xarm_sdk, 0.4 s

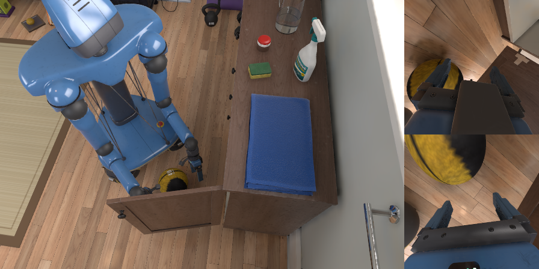R 435 -137 169, 3 30 -95, 100 4 4, 94. L 475 144 187, 49 -22 -84, 85 -8 52, 94. Camera 1007 -163 1836, -39 27 -88, 60 80 -3
right.set_servo_cartesian([435.0, -136.6, 169.0, 177.5, -17.6, 93.2])
right.set_gripper_position(850)
left.set_servo_cartesian([475.2, 144.5, 187.5, 148.1, 8.4, 79.1])
left.set_gripper_position(850)

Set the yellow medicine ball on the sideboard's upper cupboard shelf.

right.set_servo_cartesian([434.3, -137.3, 145.8, 177.5, -17.6, 93.2])
left.set_servo_cartesian([475.4, 144.5, 164.0, 148.1, 8.4, 79.1])
